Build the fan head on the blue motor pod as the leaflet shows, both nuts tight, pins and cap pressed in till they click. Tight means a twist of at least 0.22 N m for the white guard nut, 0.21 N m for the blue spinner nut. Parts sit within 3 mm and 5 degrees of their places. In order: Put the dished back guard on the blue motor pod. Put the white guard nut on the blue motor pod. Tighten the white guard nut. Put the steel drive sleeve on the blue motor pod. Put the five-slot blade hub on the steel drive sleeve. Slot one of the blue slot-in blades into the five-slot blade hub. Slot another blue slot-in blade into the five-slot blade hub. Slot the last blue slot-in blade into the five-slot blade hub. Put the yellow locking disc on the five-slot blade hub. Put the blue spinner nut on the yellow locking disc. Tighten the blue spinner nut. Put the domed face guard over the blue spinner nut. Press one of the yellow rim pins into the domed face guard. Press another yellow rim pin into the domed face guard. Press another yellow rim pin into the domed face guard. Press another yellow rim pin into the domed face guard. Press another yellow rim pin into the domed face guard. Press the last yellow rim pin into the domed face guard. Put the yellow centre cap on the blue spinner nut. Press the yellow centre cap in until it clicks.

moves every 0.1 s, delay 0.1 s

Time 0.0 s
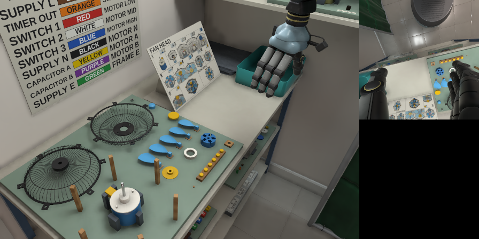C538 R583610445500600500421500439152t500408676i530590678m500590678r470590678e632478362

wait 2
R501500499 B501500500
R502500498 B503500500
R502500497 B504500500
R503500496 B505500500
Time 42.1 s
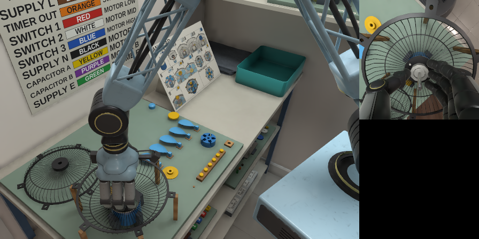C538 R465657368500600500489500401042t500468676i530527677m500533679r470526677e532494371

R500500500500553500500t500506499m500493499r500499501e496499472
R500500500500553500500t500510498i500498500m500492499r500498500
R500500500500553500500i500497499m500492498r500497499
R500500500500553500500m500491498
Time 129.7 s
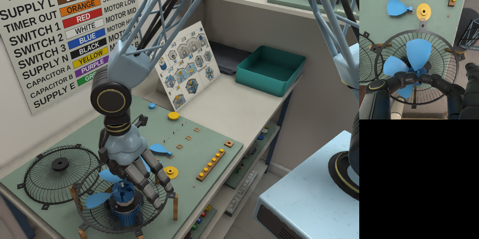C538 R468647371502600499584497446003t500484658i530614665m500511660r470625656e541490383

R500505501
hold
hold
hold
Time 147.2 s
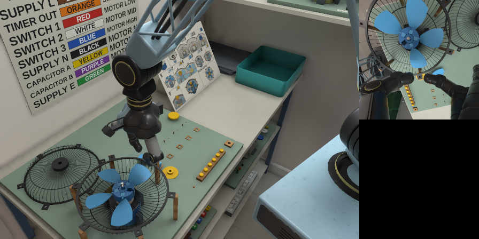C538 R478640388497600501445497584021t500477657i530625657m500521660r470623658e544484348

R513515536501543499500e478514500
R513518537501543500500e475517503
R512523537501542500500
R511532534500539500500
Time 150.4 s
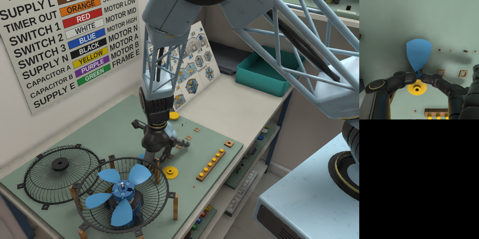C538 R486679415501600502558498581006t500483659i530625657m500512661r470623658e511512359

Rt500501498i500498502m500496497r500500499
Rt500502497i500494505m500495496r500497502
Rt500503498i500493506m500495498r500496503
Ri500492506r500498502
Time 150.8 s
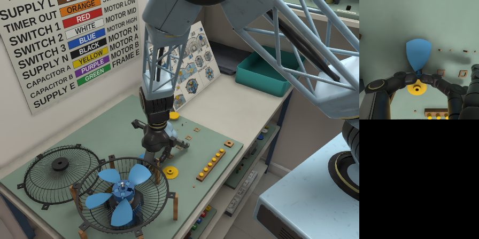C538 R486679415501600502558498581004t500484657i530621660m500511659r470618663e511511359

Rt500503499i500492506m500495498r500499500
Rt500504498i500492506m500494497r500499500
Ri500505496r500502498
Ri500506496r500502498
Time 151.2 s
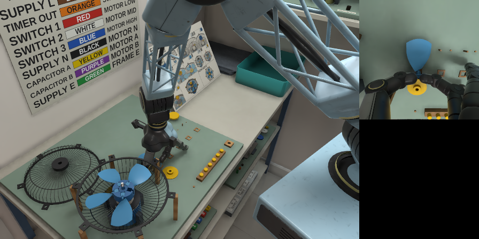C538 R486679415501600502558498581004t500484657i530612667m500511659r470610669e511511359

Rr500503498
Ri500505496
Ri500504497r500502498
Rr500502498
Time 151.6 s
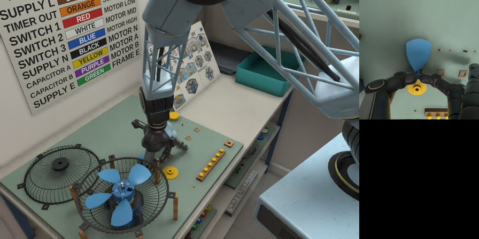C538 R486679415501600502558498581004t500484657i530620661m500511659r470611668e511511359

Ri500503497r500502498
hold
hold
hold
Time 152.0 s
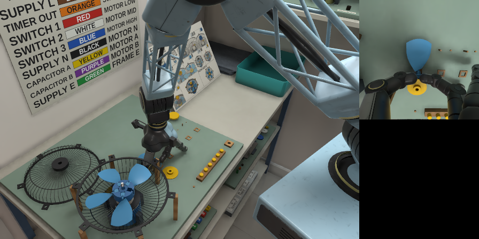C538 R486679415501600502558498581004t500484657i530624658m500511659r470607671e511511359

R500493501
R501484503
R503474506
R504467508500499500500
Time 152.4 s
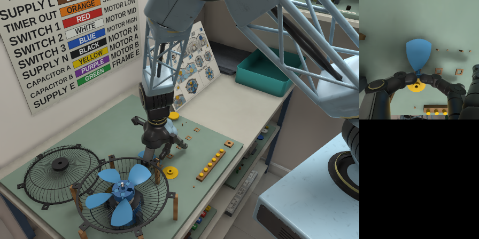C538 R486675416501600502558498582004t500484658i530624657m500511659r470607671e513510358

R502459504500495500500
R499453496500489499500
R496456488500477499500
R493465482500466499500
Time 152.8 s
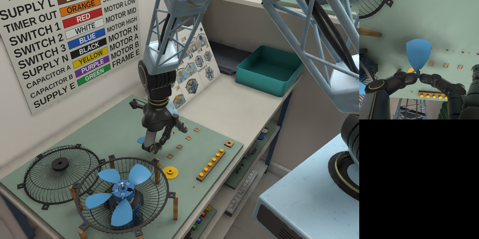C538 R487657416500600502548498588004t500484658i530624657m500511659r470607671e523499354

R492476480500459499500
R492484477500456500500e522484500
R492490477500455500500
R492493477500455500500
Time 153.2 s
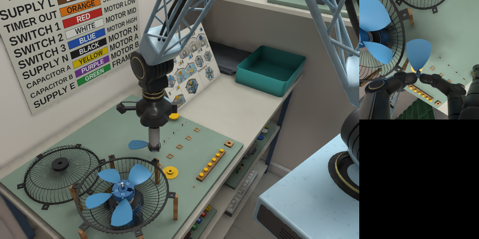C538 R484647407498600503488497599004t500484658i530624657m500511659r470607671e534490352

R492494477499455499500
R492494477499455499500
R491493477499455500500
R492494477499455500500
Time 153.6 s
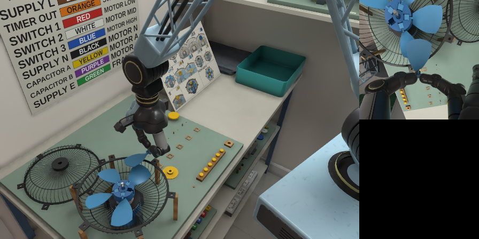C538 R480645397498600502428497570004t500484658i530624657m500511659r470607671e541486355

R492494477500455500500e510495506
R492494477500455500500e508496505
R492494477499455500500e507496507
R492494477499455500500e506497508
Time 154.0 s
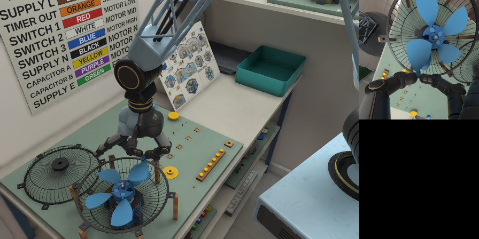C538 R476642386497600500400497500004t500484658i530624657m500511659r470607671e546483359

R492494477499455500500e505498508
R491494477499455500500
R491494477499455500500
R492495478500456500500
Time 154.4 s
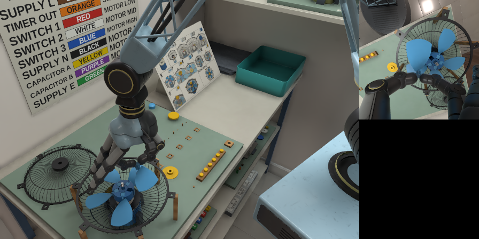C538 R473639377498600498417497444004t500484658i530624657m500511659r470607671e547482361

R493497479500459500500
R493500481499464500500
R494507486499471500500
R496515490500479500500
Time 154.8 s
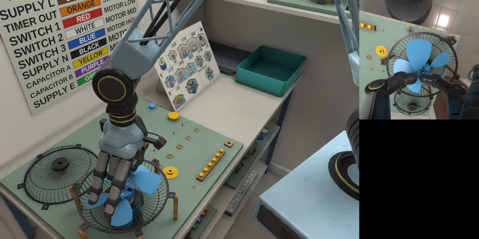C538 R470639368500600497466497406004t500484658i530624657m500511659r470607671e546483365

R498518493500488500500e486508501
R499517497e488507500
R500511500e493504501
Re498501501
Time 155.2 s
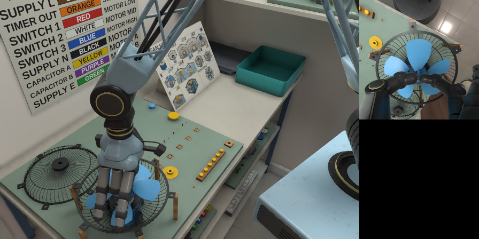C538 R470646366500600497476497403004t500484658i530624657m500511659r470607671e541486365

hold
hold
R500503500500499500500
R500505500501499499500
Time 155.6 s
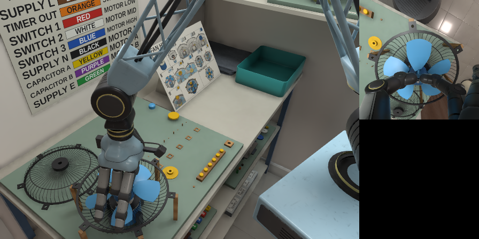C538 R470646366500600497476497403004t500484658i530624657m500511659r470607671e541487365

R500506499501499499500
R500504499
hold
hold
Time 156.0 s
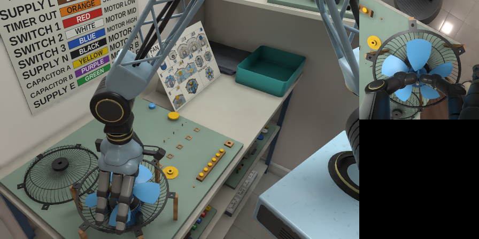C538 R470648366501600498477498403004t500484658i530624657m500511659r470607671e539488365

R500500500
hold
hold
R501503500500501500500
R500505500500502500500
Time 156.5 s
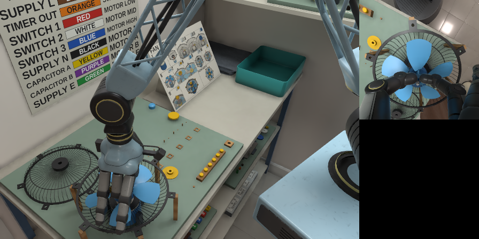C538 R469649366501600498477498403004t500484658i530624657m500511659r470607671e539488365

R500506500500502500500
R500506500500502500500
hold
hold
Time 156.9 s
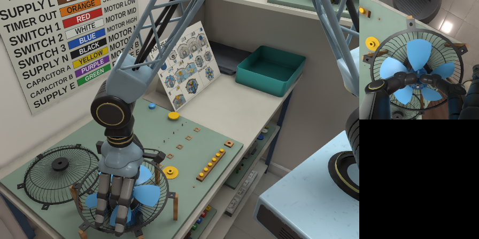C538 R470651366501600498475498403004t500484658i530624657m500511659r470607671e537489365

hold
hold
Rt500502499i500501499m500497499r500501499
R500499500t500500501i500499500m500499500r500501500
Rt500499500i500499500m500501500
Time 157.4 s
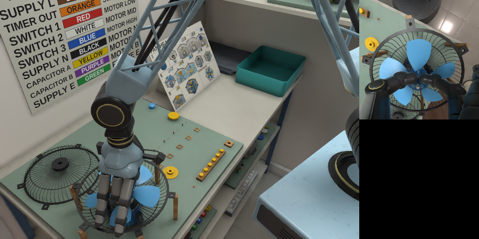C538 R469651366501600498474498403004t500484658i530624657m500511660r470606671e537489365

R500499500i500500501
R500496500t500498500i500501500m500503500r500502499
R501493501t500495500m500507500r500509494
R502493504t500492500m500510500r500512491
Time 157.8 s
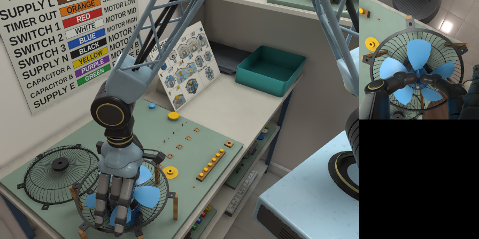C538 R469651366501600498474498403006t500483658i530625657m500512660r470608670e537489365

R502496507t500490501m500511501r500512490
R502499510t500490501m500510500r500508493
R503501510t500494500m500507500r500506495
R503505507
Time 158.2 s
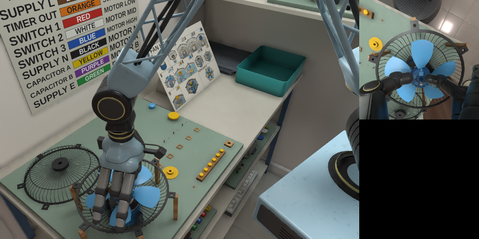C538 R470649368501600498474498403027t500473658i530624657m500524660r470620661e539488366

R501508503r500502498
R500508500
R500506500r500501499
R501504500r500504496
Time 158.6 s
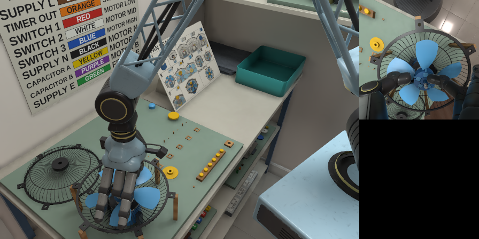C538 R471651370501600498474498403034t500470658i530624657m500528660r470622659e537489367

R500501500
R501493500
R502483502500499500500m500501502
R508472510500493501500m500500501r500503498
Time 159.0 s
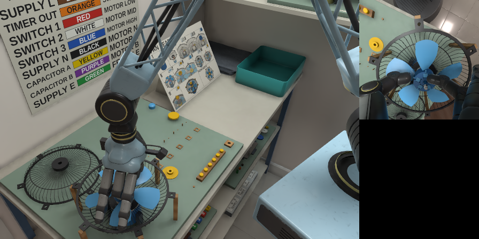C538 R471651370501600498474498403034t500470658i530624657m500528659r470622659e538489367

R515468521500487500500
R523476533499480500500e530486514
R528486540498475500500
R530495543499473500500
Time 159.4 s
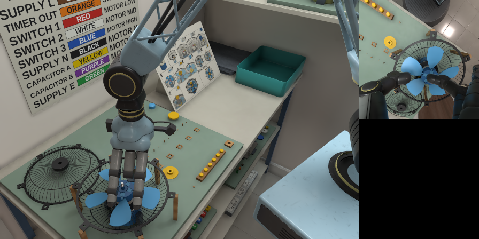C538 R476640378500600498492498400034t500470658i530624657m500528660r470624657e549482371

R531502545499472500500
R530510544499473499500
R528523541499475499500
R523536534499479500500
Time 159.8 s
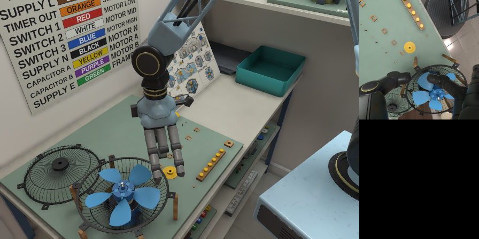C538 R489640397501600496533496406034t500470658i530624657m500528660r470625657e558481383

R515548522500486500500
R507554510500493500500e466527523
R502551502e464527515
R501542500501500500500e469524510
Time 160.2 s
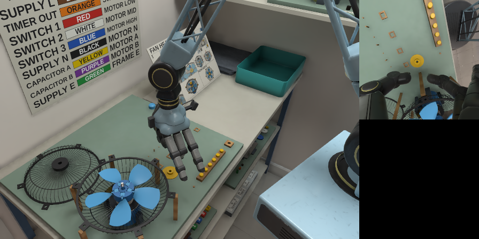C538 R496662408503600495554494416034t500470658i530624657m500528660r470625657e546493398

R501530500e477518507
R500519499
R500508500
R500502500
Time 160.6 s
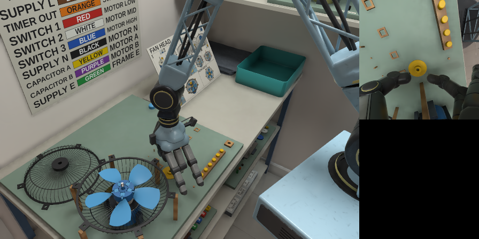C538 R496673408503600495553495416034t500470658i530624657m500528660r470625657e539499401

hold
R500500499
hold
hold
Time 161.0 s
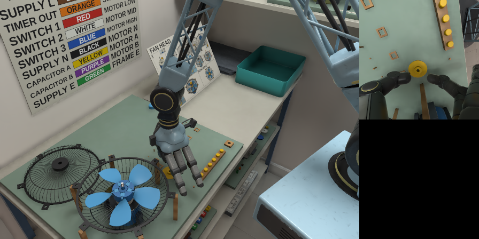C538 R496674408503600496553495416034t500470658i530624657m500528660r470625657e539499401

R500503500
R500509500
R500513500
R500513500
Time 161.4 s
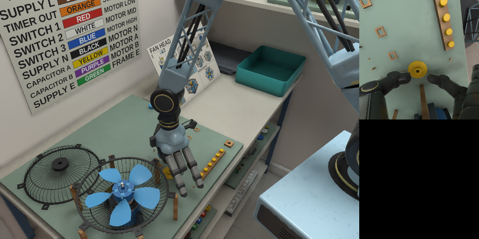C538 R496675408503600496554495416034t500470658i530624657m500528660r470625657e537500401

R500512500
R500510500
R500507500
hold
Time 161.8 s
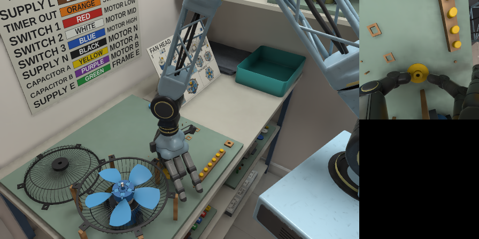C538 R496681408503600496553495416034t500470658i530624657m500528660r470625657e534504402

hold
Rt500501500m500499500
R500501500t500504500m500495500
Rt500505500m500495500
Rm500495500
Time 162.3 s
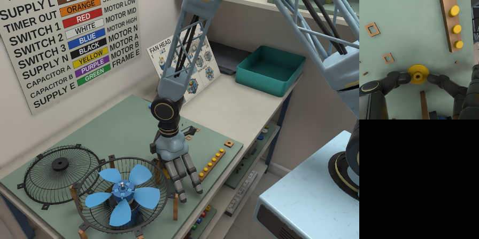C538 R496681408503600496553495416032t500471658i530624657m500526660r470625657e533505402

Rt500503500m500495500
Rt500503500m500495500
Rt500503500m500495500
Rt500503500m500495500
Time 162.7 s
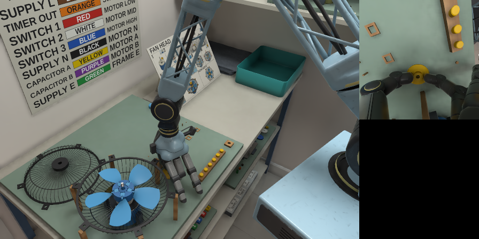C538 R496682408503600496553495416021t500475658i530624657m500520660r470625657e533505402

Rt500504500m500495500
Rt500499500m500499499
Rt500502499i500498502m500495497r500497502
Rt500502498i500495504r500495504
Rt500504499i500495504m500494498r500495504
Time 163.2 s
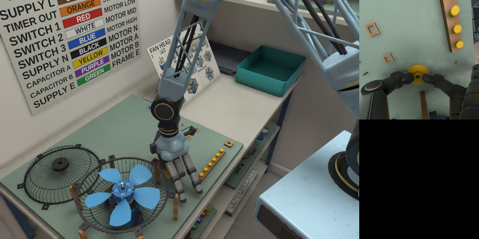C538 R496682408503600496553495416015t500477658i530623658m500516660r470623658e533505402

Ri500496503r500497503
Rt500503499i500497503r500497503
Ri500497502r500497503
Ri500507493r500507494
